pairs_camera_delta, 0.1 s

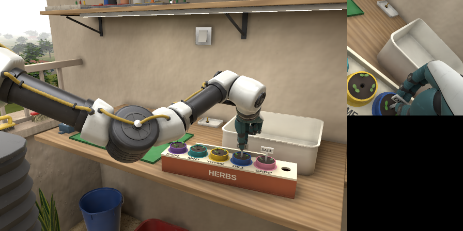R 213 88 857, 4 93 37, 32 -36 88, 5, tips 15 35 125, 23 56 125, 7 54 126, -10 42 58, -22 41 52. Base. Camera 479, -1 -95 -31

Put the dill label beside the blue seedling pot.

grip=+11 thumb thumb_x=+0 thumb_y=-5 thumb_z=+0 index index_x=+0 index_y=+5 index_z=+0 middle middle_x=+0 middle_y=+8 middle_z=+0 ring ring_x=+0 ring_y=+0 ring_z=+3 little little_x=+0 little_y=+0 little_z=+2 | base forward=+0 left=+0 turn_left=+0.0
